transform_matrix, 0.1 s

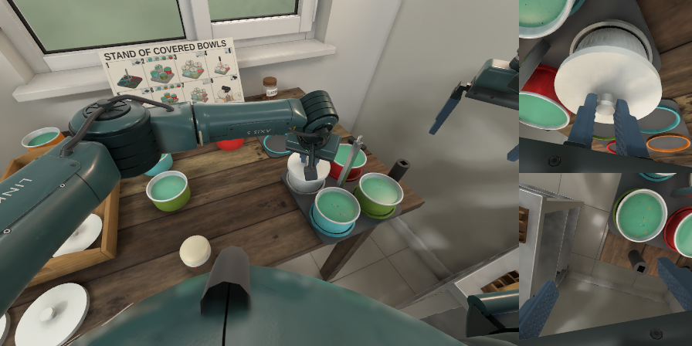R 369 -430 248, 0 0 -100, 70 71 0, 110. L 497 -186 100, 37 -21 -90, 49 87 0, 20. Base. Camera 108 -9 491, 67 -7 -74, -11 -99 0
right matrix: -0.710 0.705 -0.002 0.369 0.705 0.709 -0.004 -0.430 -0.002 -0.004 -1.000 0.248; gripper: 0.110
left matrix: -0.789 0.489 0.372 0.497 0.441 0.872 -0.211 -0.186 -0.428 -0.002 -0.904 0.100; gripper: 0.020
base: 0.000 0.000 0.000

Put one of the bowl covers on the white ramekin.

left matrix: -0.789 0.489 0.372 0.497 0.441 0.873 -0.211 -0.186 -0.428 -0.002 -0.904 0.092; gripper: 0.010
